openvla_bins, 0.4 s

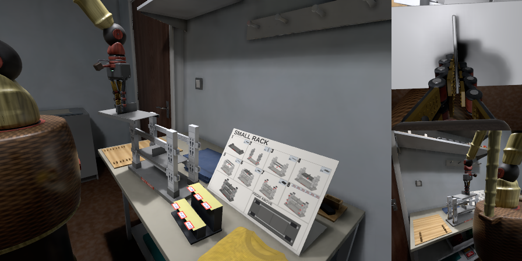R -309 -95 827, -1 95 30, 81 19 -55, 3. Base. Camera 514, 1 -96 -29

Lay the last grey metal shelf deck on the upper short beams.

118 171 77 127 159 137 1 128 128 128
